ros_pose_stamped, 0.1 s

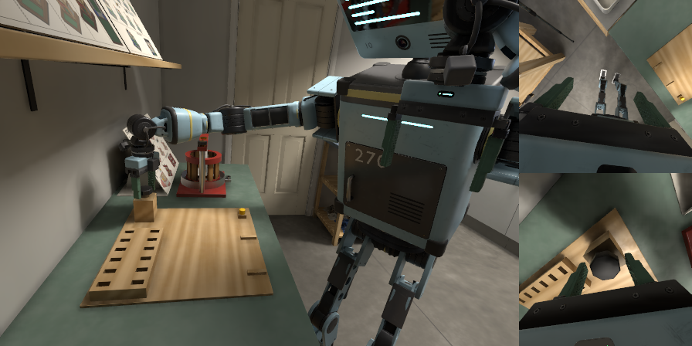R 535 -574 109, 1 0 -100, -83 -55 -1, 68. L 402 159 384, 0 0 -100, 0 -100 0, 110. Base. Camera 852 258 494, -67 -66 -34, -72 69 8
right_pose: {position: {x: 0.5350, y: -0.5739, z: 0.1093}, orientation: {x: -0.881, y: 0.473, z: -0.004, w: 0.004}}
right_gripper: {position: 0.0678}
left_pose: {position: {x: 0.4017, y: 0.1591, z: 0.3839}, orientation: {x: -1.000, y: 0.000, z: 0.000, w: 0.001}}
left_gripper: {position: 0.1100}
base: {forward: 0.0000, left: 0.0000, turn_left: 0.000}

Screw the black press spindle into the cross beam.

right_pose: {position: {x: 0.5351, y: -0.5739, z: 0.1094}, orientation: {x: -0.881, y: 0.473, z: -0.004, w: 0.004}}
right_gripper: {position: 0.0278}
left_pose: {position: {x: 0.4018, y: 0.1590, z: 0.3838}, orientation: {x: -1.000, y: 0.000, z: 0.001, w: 0.001}}
base: {forward: 0.0002, left: 0.0000, turn_left: 0.000}
